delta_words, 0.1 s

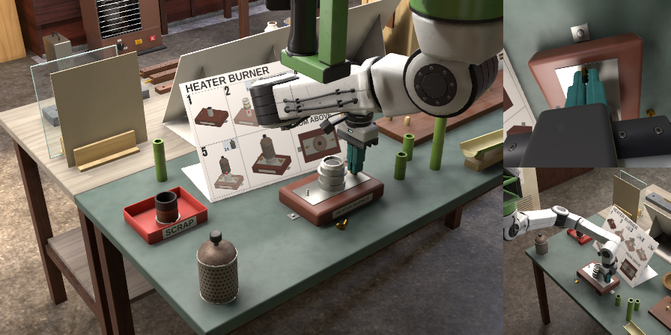R 235 846 1408, 0 100 -1, 59 0 -81, 6. Base. Camera 911, -1 51 86, 100 3 0

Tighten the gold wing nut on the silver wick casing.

R up 1 cw 1 open 17 B500500500
